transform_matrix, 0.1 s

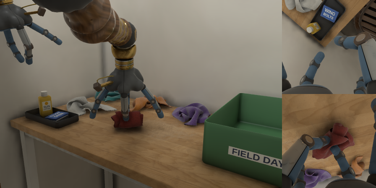R 468 -26 62, 17 11 -98, 84 51 20, 5, tips 0 -10 178, 118 0 176, 0 15 176, -122 0 175. L 320 301 257, 26 0 -97, -17 -98 -4, 41, tips 0 30 179, 146 0 158, 0 -30 179, -144 0 160. Base. Camera -181 -481 339, 83 50 -25, 52 -86 0
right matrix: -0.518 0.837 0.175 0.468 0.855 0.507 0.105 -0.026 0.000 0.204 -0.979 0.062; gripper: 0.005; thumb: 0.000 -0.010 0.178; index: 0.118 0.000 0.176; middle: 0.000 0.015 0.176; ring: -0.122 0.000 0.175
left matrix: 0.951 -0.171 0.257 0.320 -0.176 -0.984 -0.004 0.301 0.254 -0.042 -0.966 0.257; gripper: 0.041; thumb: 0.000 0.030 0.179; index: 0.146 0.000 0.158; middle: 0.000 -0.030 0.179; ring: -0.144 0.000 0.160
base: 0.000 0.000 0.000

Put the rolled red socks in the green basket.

right matrix: -0.503 0.846 0.175 0.470 0.864 0.493 0.101 -0.027 -0.001 0.203 -0.979 0.074; gripper: 0.000; thumb: 0.000 0.011 0.164; index: 0.115 0.000 0.177; middle: 0.000 -0.012 0.158; ring: -0.120 0.000 0.176
left matrix: 0.951 -0.171 0.258 0.319 -0.176 -0.984 -0.003 0.301 0.254 -0.042 -0.966 0.257; gripper: 0.040; ring: -0.147 0.000 0.157
